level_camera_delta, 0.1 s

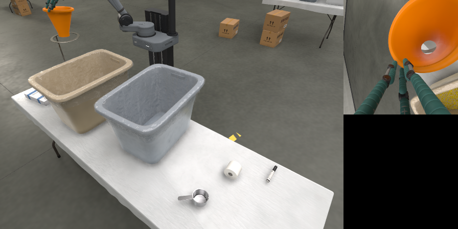R -892 434 1724, -64 75 17, 58 32 75, 22. Base. Camera 1898, -1 64 77, 100 2 0

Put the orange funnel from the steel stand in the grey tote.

R516499485501495500479 B500500500
